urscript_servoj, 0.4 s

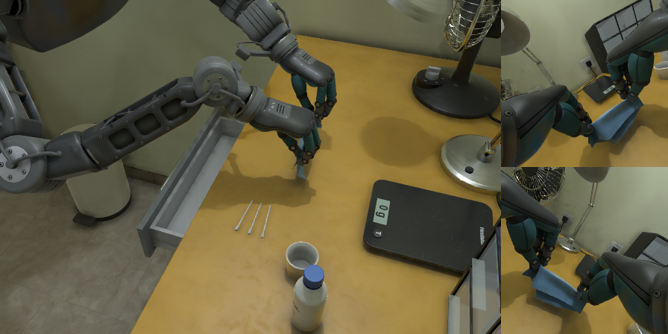R joints 47 28 -42 98 32 -65 31, 658 -93 987, 23 18 -96, 93 25 27, 0, tips 15 39 125, 21 52 126, 4 52 126, -12 47 122. L joints 50 18 -51 98 12 -76 55, 642 16 988, 30 -13 -95, -95 2 -30, 0, tips 16 -39 126, 22 -52 126, 4 -50 126, -12 -47 122. Torso joints 331. Base. Camera 865 -679 1561, -34 62 -71, 88 48 0
servoj([0.8146, 0.4929, -0.7312, 1.7090, 0.5555, -1.1289, 0.5483]) # right
rq_move(255) # right
set_thumb([0.015, 0.039, 0.125]) # right
set_index([0.021, 0.052, 0.126]) # right
set_middle([0.004, 0.052, 0.126]) # right
set_ring([-0.012, 0.047, 0.122]) # right
servoj([0.8668, 0.3160, -0.8971, 1.7158, 0.2010, -1.3232, 0.9569]) # left
rq_move(255) # left
set_thumb([0.016, -0.039, 0.126]) # left
set_index([0.022, -0.052, 0.126]) # left
set_middle([0.004, -0.050, 0.126]) # left
set_ring([-0.012, -0.047, 0.122]) # left
set_torso([0.331])
set_base([0.000, 0.000, 0.0000])

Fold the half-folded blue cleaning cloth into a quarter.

servoj([0.8039, 0.5089, -0.7419, 1.7443, 0.6120, -1.2504, 0.5587]) # right
set_thumb([0.016, 0.054, 0.120]) # right
set_index([0.020, 0.043, 0.122]) # right
set_middle([0.005, 0.047, 0.124]) # right
set_ring([-0.012, 0.048, 0.122]) # right
servoj([0.8467, 0.2982, -0.8860, 1.7326, 0.2843, -1.4311, 0.9464]) # left
set_thumb([0.017, -0.054, 0.121]) # left
set_index([0.021, -0.042, 0.123]) # left
set_middle([0.004, -0.048, 0.124]) # left
set_ring([-0.012, -0.048, 0.122]) # left
